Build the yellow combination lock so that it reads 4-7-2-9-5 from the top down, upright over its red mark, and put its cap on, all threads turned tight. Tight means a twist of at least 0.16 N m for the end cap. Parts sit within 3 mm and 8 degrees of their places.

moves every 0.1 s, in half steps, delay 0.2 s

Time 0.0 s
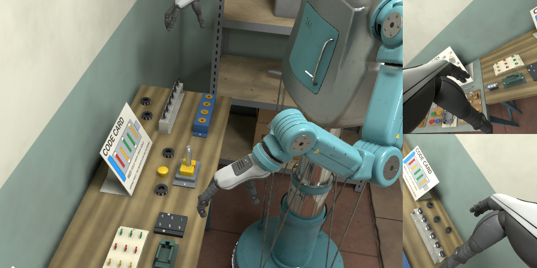C539 R499677611500600500403500477096t515488623i521606624m504606625e580632662 L526683412500600500597500523096t515512623i521394624m504394625e608671435

hold
B505502500
B516507500
B530513500
B541517500
B546520500
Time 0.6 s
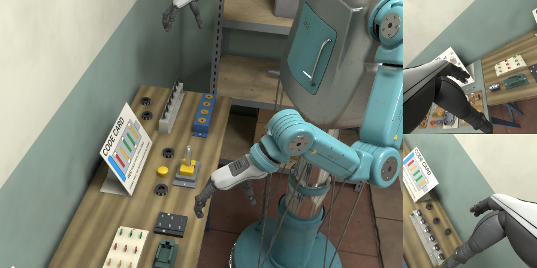C539 R496676608499600500403499477096t515488623i521606624m504606625e577632660 L523683410500600500597500523096t515512623i521394624m504394625e606671434

B545519500
B537516500
B525510500
B510504500
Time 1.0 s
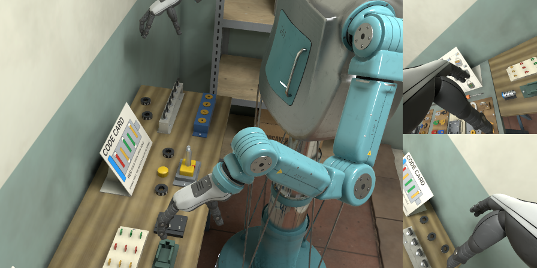C539 R477677595500600500403500477096t515488623i521606624m504606625e560632648 L504684396500600500597500523096t515512623i521394624m504394625e589671421

hold
hold
hold
hold
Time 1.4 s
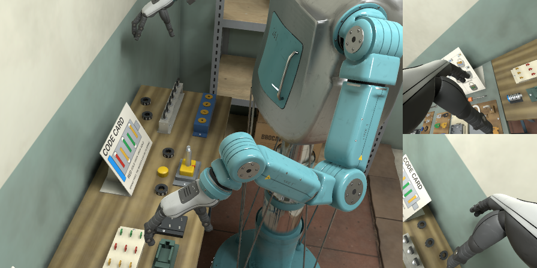C539 R474677592500600500403500477096t515488623i521606624m504606625e554632643 L501683394500600500597500523096t515512623i521394624m504394625e583671417

hold
hold
hold
R500504500e502512498 L500504500
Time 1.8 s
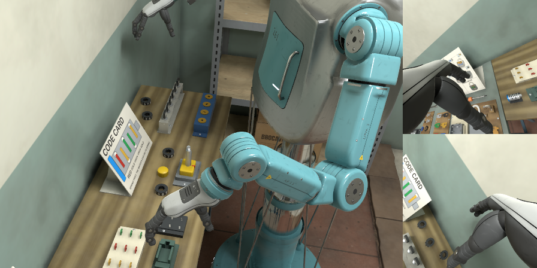C539 R474677592500600500403500477096t515488623i521606624m504606625e555632644 L501683394500600500597500523096t515512623i521394624m504394625e583671417

R498518498e503532495 L498518498e508510488
R500534500e502554491 L500534500e514522479
R500546500e504566491 L502546500e516532478
R500554500e504570489 L500554500e515536482
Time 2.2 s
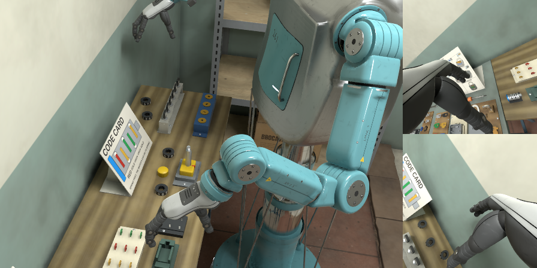C539 R474679592500600500403500477096t515488623i521606624m504606625e555636643 L501686394500600500597500523096t515512623i521394624m504394625e584672416

R500550500e502562491 L500550500e511536485
R500544500e501558494 L500544500e509536486
R500540500e501558494 L500540500e507534484
R500536500e501556494 L500538500e506532482
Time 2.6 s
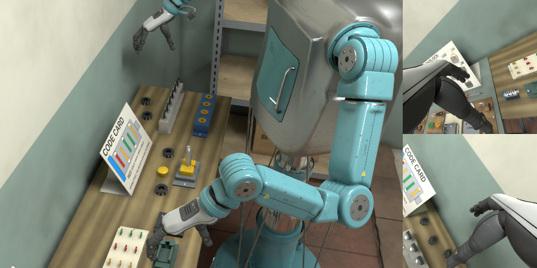C539 R474691592500600500403500477096t515488623i521606624m504606625e556650641 L501697394500600500597500523096t515512623i521394624m504394625e587680412

R500526500e499550494 L500526500e505526478
Re499530494 Le504508481
hold
hold
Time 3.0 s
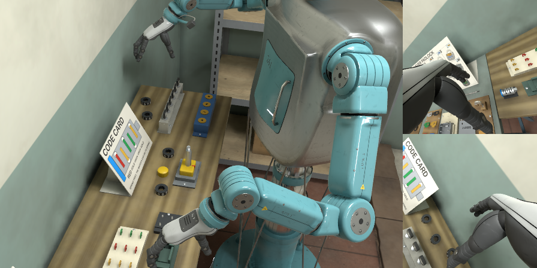C539 R474697592500600500403500477096t515488623i521606624m504606625e556662640 L501704394500600500597500523096t515512623i521394624m504394625e588687408

hold
hold
R496520509500514500500t500503501i500497501m500497500
R490540519500532500500t500508501i500492501m500491500
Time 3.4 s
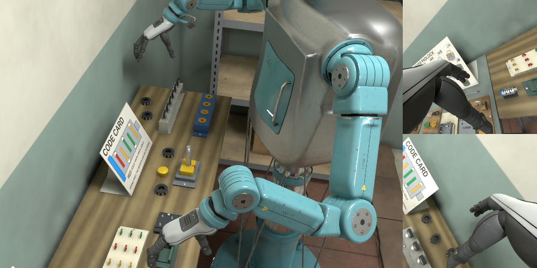C539 R474697592500600500403500477096t515488623i521606624m504606625e556663639 L501704394500600500597500523096t515512623i521394624m504394625e589686407

R483562526500546500500t500512501i500489501m500488500
R481576533500554500500t500512500i500488500m500488500
R479582535500558500500t500511500i500489500m500488500
R480584537500560500500t500512500i500489500m500488500
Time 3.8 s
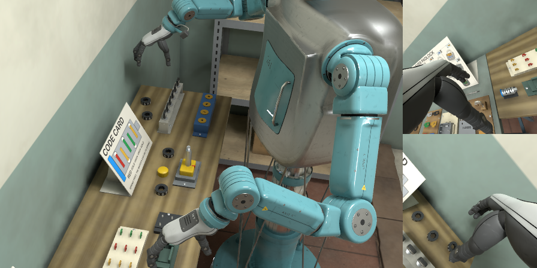C539 R471707597500600500400500503083t515498625i521595626m504596625e556668637 L501704394500600500597500523096t515512623i521394624m504394625e589686407

R478586538502560502500t500507500i500489500m500489500
R477588536502558502500t500505500i500496500m500495500
R479588535500558500500t500504500i500496500m500496500
R481588535500560500500t500504500
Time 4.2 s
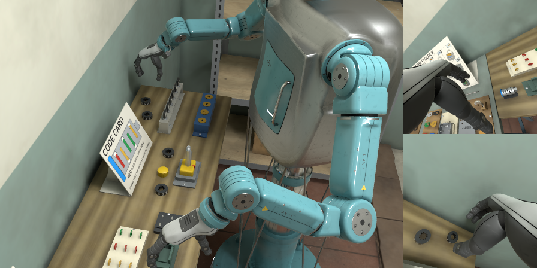C539 R467726605500600500411500546057t515510624i521581626m504582625e556681626 L501704394500600500597500523096t515512623i521394624m504394625e589686407

R482582531502560500500t500502500
R483574526502558502500t500509499i500493499m500496499 L500500500
R488556519502550502500t500501500i500499500m500499500
R494538511502538500500i500502500m500501500
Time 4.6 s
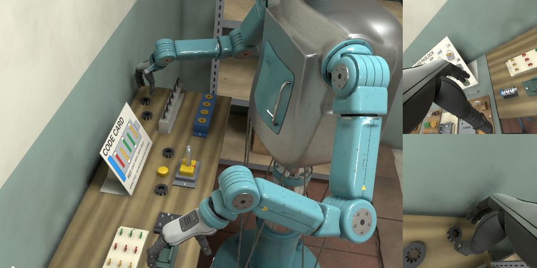C539 R463744612500600500440501580051t515513624i521579626m504579625e550692611 L501704394500600500597500523096t515512623i521394624m504394625e589686407

R499520504500520500500
Rm500501500
R500500502500502500500
hold
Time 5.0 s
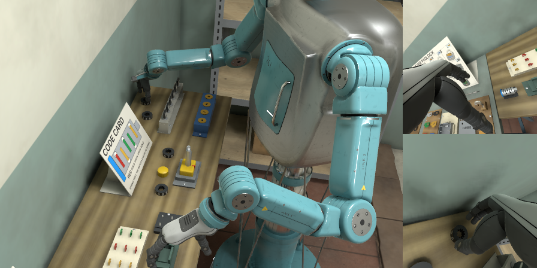C539 R461751614500600500459500591050t515515624i521579625m504579625e544695602 L501704394500600500597500523096t515512623i521394624m504394625e589686407

hold
R500516500t500503500i500497500m500497500
R502532500t500505500i500495500m500495500
R500532500t500505500i500495500m500495500
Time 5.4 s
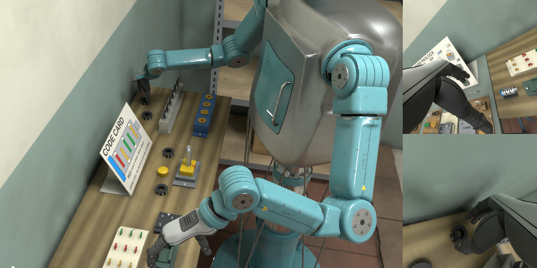C539 R461751614500600500460500592050t515514624i521579625m504579625e544695602 L501704394500600500597500523096t515512623i521394624m504394625e589686407

R500522500t500505500i500495500m500495500
R500512500t500504500i500495500m500495500
Rt500504500i500495500m500495500
Rt500499500i500495500m500498500
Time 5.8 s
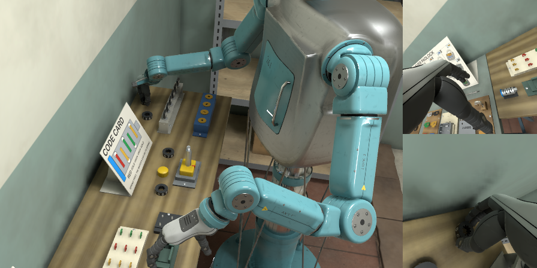C539 R462757614500600500460500592038t515520624i521573625m504573625e544695600 L501704394500600500597500523096t515512623i521394624m504394625e589686407

Rt500503500i500498500
Rt501510498i500495499m500498499
Rt501516497i500494498m500497499
R502498498t501512497i500495498e502498508
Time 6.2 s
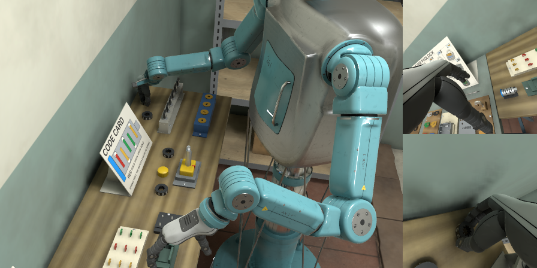C539 R461757614500600500460500592036t515520625i521570626m504571625e543695600 L501704394500600500597500523096t515512623i521394624m504394625e589686407

R503478495t501512498i499492498m500495499
R504452491
R511432475t500511498
R519424455t500512498
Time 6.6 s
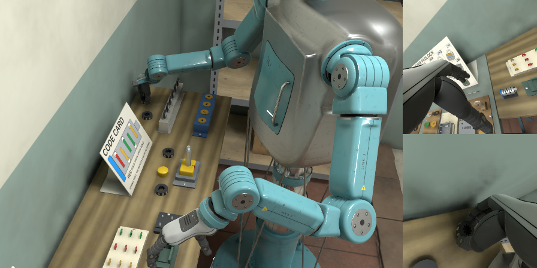C539 R462752613500600500460500592034t515522624i521570625m504571625e544695602 L501704394500600500597500523096t515512623i521394624m504394625e589686407

R527428437t501514497i500491498
R532438423500496500500t501516496i500490498m500494498
R535450417500482500500t501517496e517506492
R538458412500466498500e521502503
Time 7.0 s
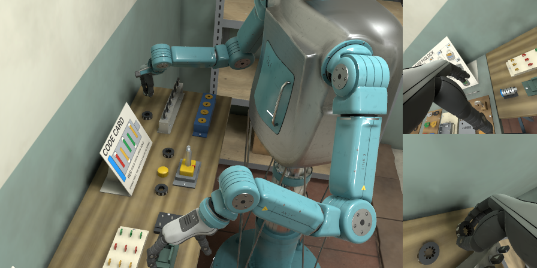C539 R466738603500600500460500591033t515522624i521570625m504570625e547696601 L501704394500600500597500523096t515512623i521394624m504394625e589686407

R539464409500450498500e526500515
R539470407500438500500
R538474405500432500500
R540478405500430498500
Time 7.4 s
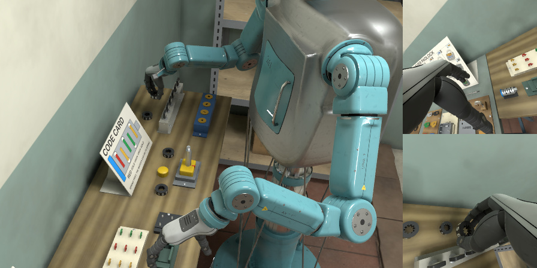C539 R475729583500600500435500576033t515522624i521570625m504570625e552697602 L501704394500600500597500523096t515512623i521394624m504394625e589686407

R540482405500430498500
R540486405498432498500e498490519
R542488403498432498500e491490516
R540490403500432500500
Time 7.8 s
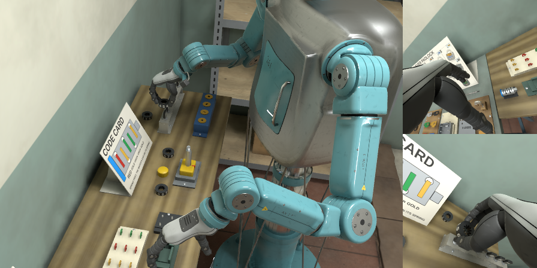C539 R484725563500600501406500534033t515522624i521570625m504570625e556696606 L501704394500600500597500523096t515512623i521394624m504394625e589686407

R540492403500432500500
R540494403498432498500
R540498403498430498500
R540502403498430500500
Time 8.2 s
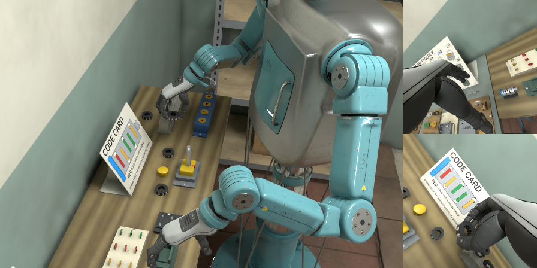C539 R493723542500600501401500484033t515522624i521570625m504570625e553695607 L501704394500600500597500523096t515512623i521394624m504394625e589686407

R537506408498432500500
R533508417500434498500
R525512437500442498500
R516514460498456498500
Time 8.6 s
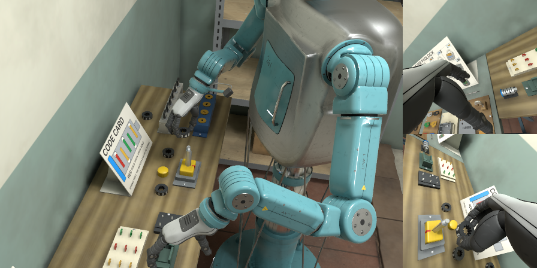C539 R501723522499600501422500437033t515522624i521570625m504570625e546695603 L501704394500600500597500523096t515512623i521394624m504394625e589686407

R506510482498476500500
hold
hold
R500508502500498498500
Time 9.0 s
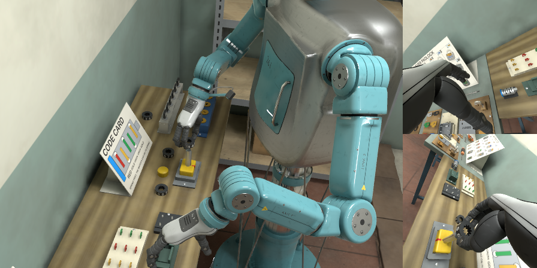C539 R504725514499600500442500419033t515522624i521570625m504570625e540693601 L501704394500600500597500523096t515512623i521394624m504394625e589686407

R500516502500496498500
R500522502
R500526502
R500528502
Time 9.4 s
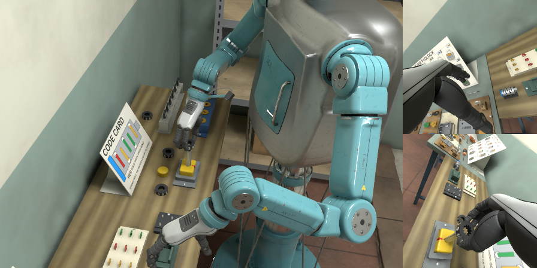C539 R504727515500600500443500418033t515522624i521570625m504570625e540693602 L501704394500600500597500523096t515512623i521394624m504394625e589686407

R502530500
R500542498
R500554500
R500558500
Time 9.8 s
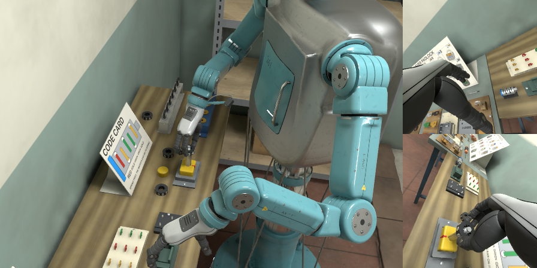C539 R505734515500600500443500418033t515522624i521570625m504570625e542694603 L501704394500600500597500523096t515512623i521394624m504394625e589686407

R500556500t500516496m501494498
R500538500
R500520500
hold
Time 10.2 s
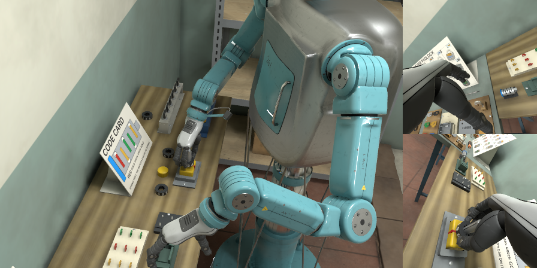C539 R505746515500600500443500418033t515522624i521570625m504570625e545695602 L501704394500600500597500523096t515512623i521394624m504394625e589686407

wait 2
Rt500512498i499492499m500495499
R500500500t500504500i500497500m500498500
R500498500t500499500i500501500m500501500
R500496500t500499500m500501500
R500490500t500499500i500502500m500502500
R500480500t500498500i500503500m500503500
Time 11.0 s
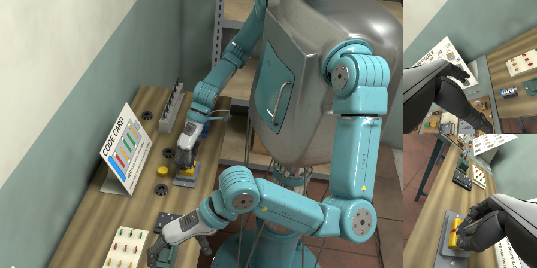C539 R505747515500600500443500418035t514520625i521570626m504571625e546695602 L501704394500600500597500523096t515512623i521394624m504394625e589686407

R500466500t500495500i500507500m500506500
R498452500i500507500m500506500
R495440505e479490509
R490440512500502500500t501498500m500502500e477486515
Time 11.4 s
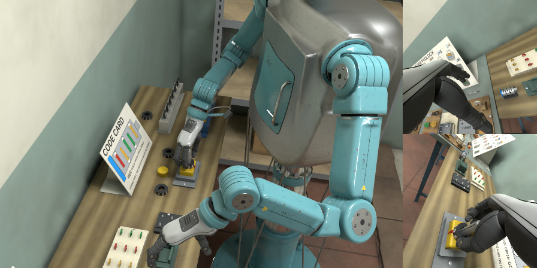C539 R505743515500600500443500418042t514518625i521575626m504575625e545695602 L501704394500600500597500523096t515512623i521394624m504394625e589686407

R475480536
R458524559500502500500
R450546570
R452552568500502500500
